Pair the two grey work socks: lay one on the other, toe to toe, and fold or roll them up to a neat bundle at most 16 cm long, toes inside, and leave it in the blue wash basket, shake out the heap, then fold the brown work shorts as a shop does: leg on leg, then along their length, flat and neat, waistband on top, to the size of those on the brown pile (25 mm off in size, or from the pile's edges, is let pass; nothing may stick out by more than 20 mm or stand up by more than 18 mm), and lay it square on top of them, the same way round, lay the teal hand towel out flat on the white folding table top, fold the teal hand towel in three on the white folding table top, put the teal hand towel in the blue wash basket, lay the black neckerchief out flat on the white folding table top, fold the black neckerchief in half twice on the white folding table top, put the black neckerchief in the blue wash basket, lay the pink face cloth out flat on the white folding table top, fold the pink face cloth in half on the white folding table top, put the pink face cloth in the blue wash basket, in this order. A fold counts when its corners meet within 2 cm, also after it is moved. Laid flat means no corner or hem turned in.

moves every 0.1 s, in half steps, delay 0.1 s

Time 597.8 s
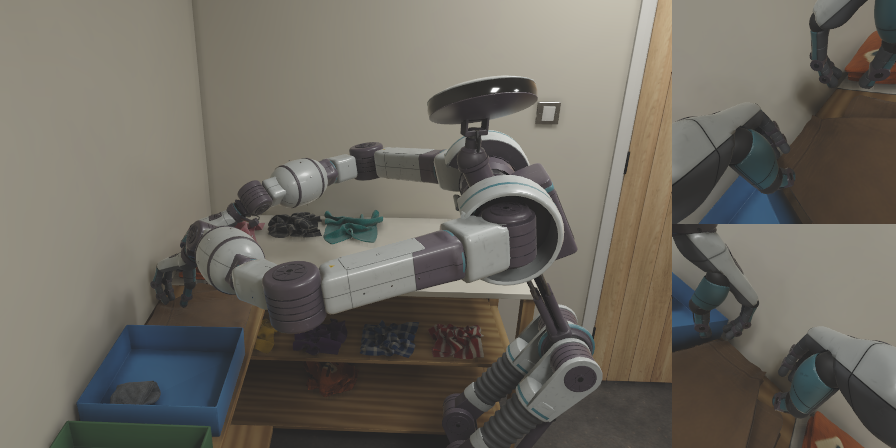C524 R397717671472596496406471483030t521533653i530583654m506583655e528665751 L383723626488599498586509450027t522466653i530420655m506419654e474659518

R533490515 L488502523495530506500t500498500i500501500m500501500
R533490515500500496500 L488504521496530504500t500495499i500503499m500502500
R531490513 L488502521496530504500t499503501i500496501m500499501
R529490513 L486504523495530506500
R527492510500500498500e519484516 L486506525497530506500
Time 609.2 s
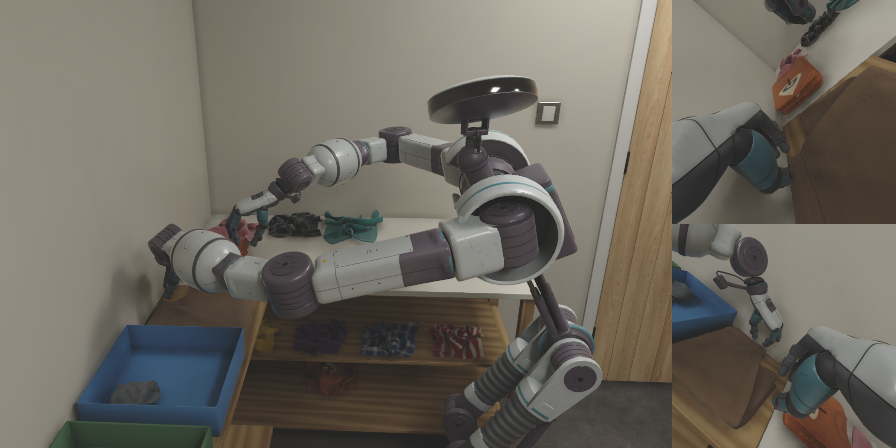C524 R429706682479598497403479486030t521533653i530583654m506583655e551657766 L374729651471596506507508401028t521466653i530418655m506418654e471671547

hold
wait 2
R498500496t500502500i500498500m500498500 L505494494500496498500i500501500m500501500
R497498492t500504499 L507484487502490496500
R495496486500498500500t500501500i500499500 L512472475502484496500
R496496482 L517468463503480494500
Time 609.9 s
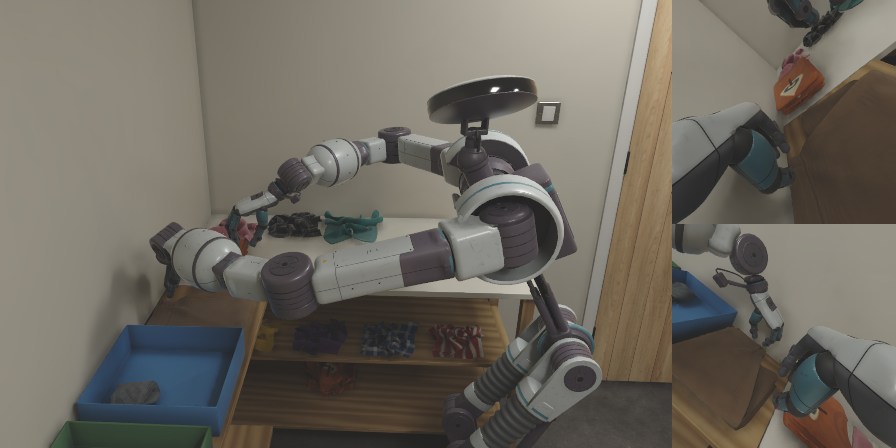C524 R428706681479598497403479486026t522535653i530581654m506582655e549657765 L375727650473596506512509401027t521466653i530419655m506419654e471669542

R494496475502498498500 L524460458503474492500t500499500
R493496471502498498500 L526458452505470490500e505460422
R491496467 L531458449505470490500e507456420
R491498467500498500500 L533462443505470490500
R491498465500496498500 L535466443503470490500
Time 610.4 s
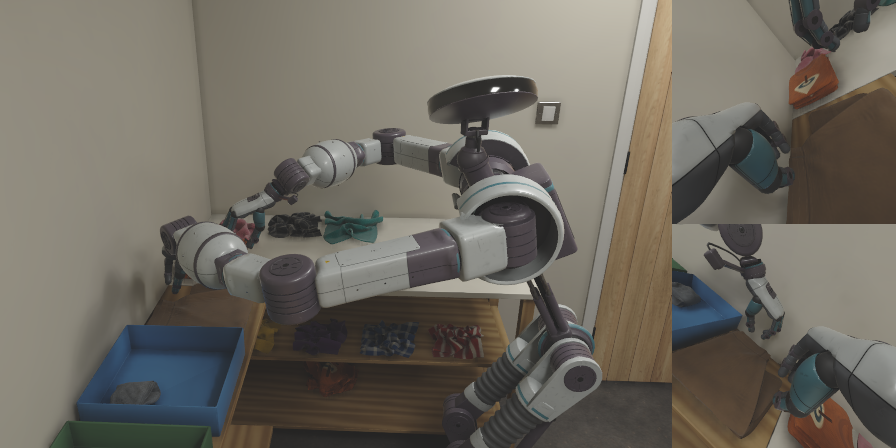C524 R427705674480598497403480484027t521534653i530581654m506581655e543658762 L382717638478598503536511407026t521465653i530419654m506419654e473659522

R491496463 L535470441503470490500
R491498461500496500500 L538474439505474490500
R494500459500496500500e471498483 L540480433507476493500e529482422
R492500459500494498500 L542480431507478495500e533484419
R492498457500494498500 L544478430507480495500e535486421
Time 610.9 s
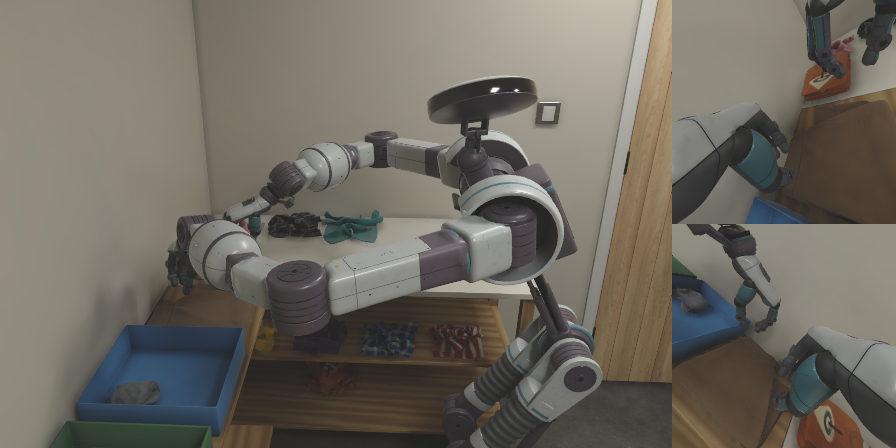C524 R425705665481598496404481481027t521534653i530581654m506581655e536658757 L392711622484599503558512420026t521465653i530419654m506419654e480654502

R494504455500494498500 L547482428507480495500e539492421
R492502453500494500500 L549482426507480495500e545492420
R492500453500494500500 L551484422505480494500e549492420
R492500451500494500500 L553488420505480494500e553496422
R492500453 L551492426505482494500e553498428
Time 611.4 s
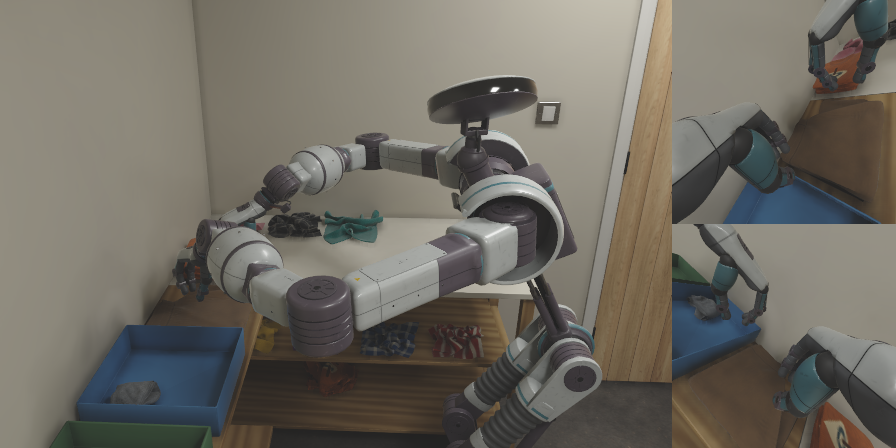C524 R423705653483598496405482476027t521534653i530581654m506581655e528659752 L405706603487599506572514432026t521465653i530419654m506419654e492652481

R494498457500496500500 L544494436504484496500e548496440
R497502470 L534500451502488496500
R496500480500498500500 L525500466502492496500
R497498490500498500500 L514498483
L505500494500498498500
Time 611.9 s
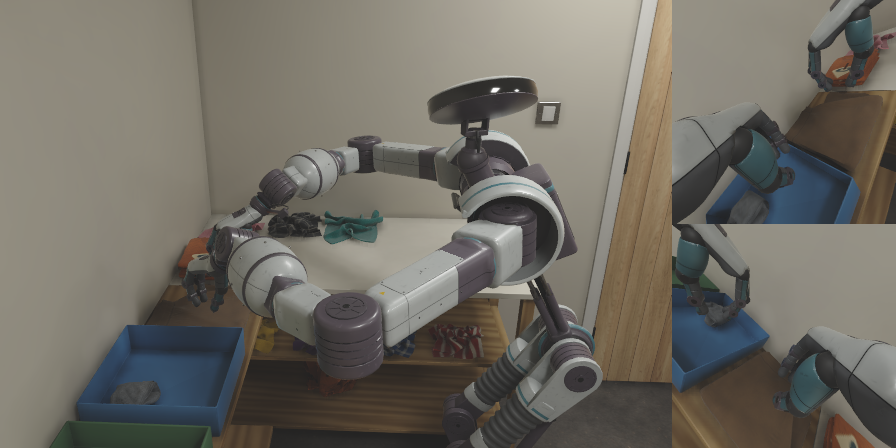C524 R421705644483598495405482473027t521534653i530581654m506581655e523660748 L415705589489599509580514441026t521465653i530419654m506419654e501652470

hold
hold
hold
B500501496
B500504490
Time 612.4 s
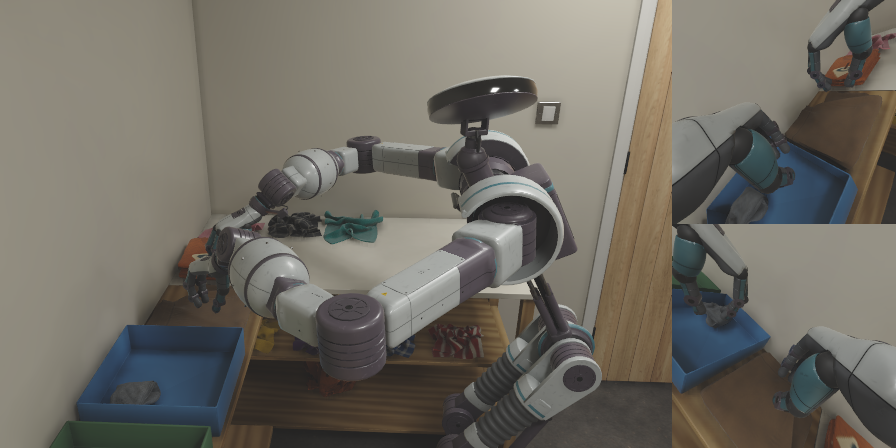C524 R421705644483598495405482472027t521534653i530581654m506581655e523660748 L415705589489599509580514442026t521465653i530419654m506419654e500652470

B501507482
B501509475
L498502498 B501512468
B501514462
B502517455
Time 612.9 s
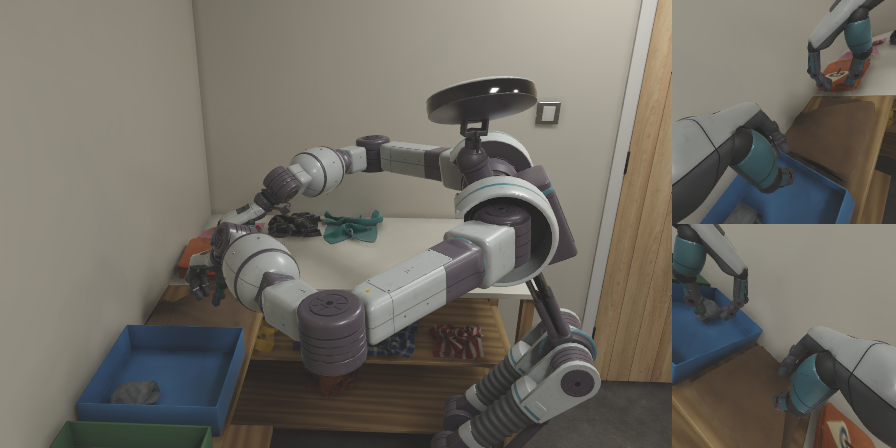C524 R424705655483598497404482480027t521534653i530581654m506581655e536660750 L413705601490599509575514435026t521465653i530419654m506419654e487652477

R500500500 B502519448
B502522442
B503523437
B504525432
B504527427
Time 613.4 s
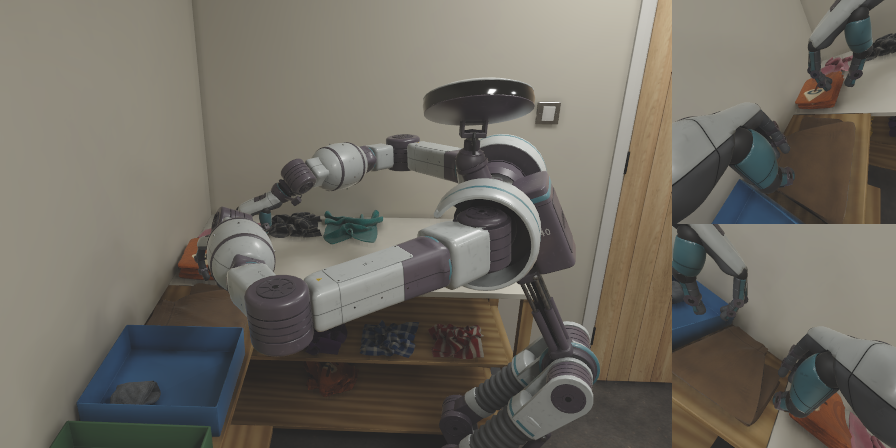C524 R436705681482598500402482500027t521534653i530581654m506581655e566660752 L414705631492599511561514422026t521465653i530419654m506419654e460652495

B504528423
B504529419
B504531416
B504532414
B504532413
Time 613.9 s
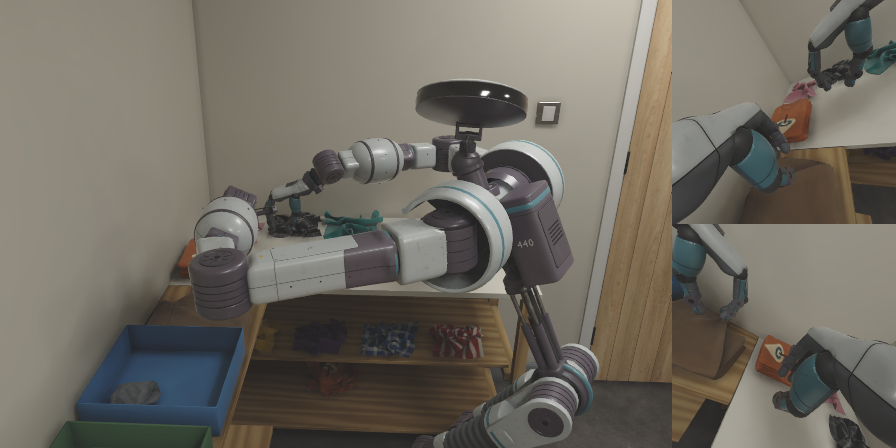C524 R461705714483598505406482528027t521534653i530581654m506581655e606660744 L426705671496599513536513408026t521465653i530419654m506419654e431652528

B505532412
B505532411
B505532411
B505532412
B504532414
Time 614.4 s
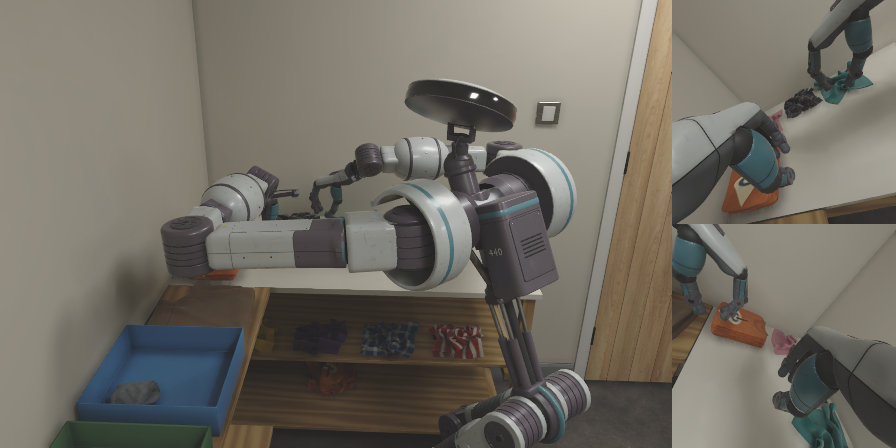C524 R498705740486598510419482556027t521534653i530581654m506581655e645660723 L451705710500599513505513401026t521465653i530419654m506419654e411652573

B504531416
B504530419
B504529422
B504527426
B503526430
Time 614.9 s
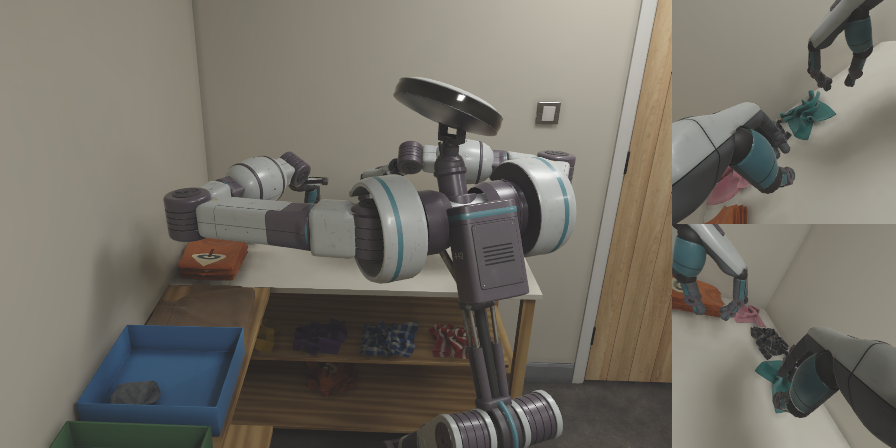C524 R537705752489598514439482577027t521534653i530581654m506581655e673660694 L484705737504599513476513404026t521465653i530419654m506419654e406652617

B503524435
B503522440
B503520446
B502517453
B501515459
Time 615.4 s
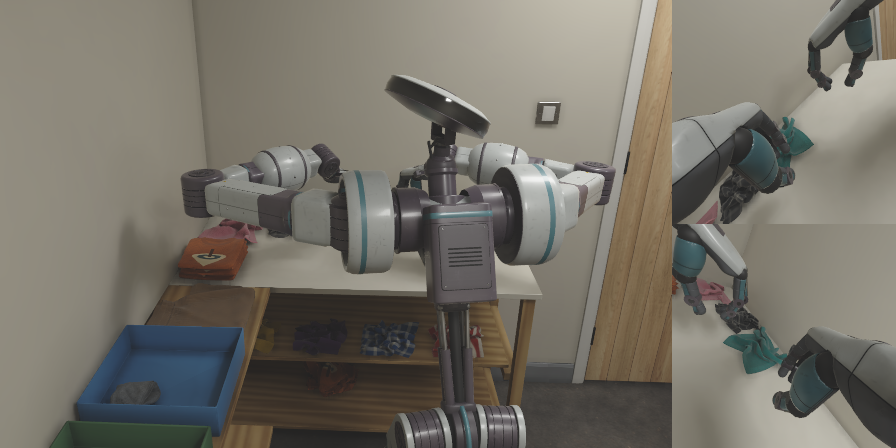C524 R568705753492598516457482589027t521534653i530581654m506581655e688660668 L513705751507599512456513411026t521465653i530419654m506419654e410652649

B501512466
B501510473
B501507480
B500505487
hold
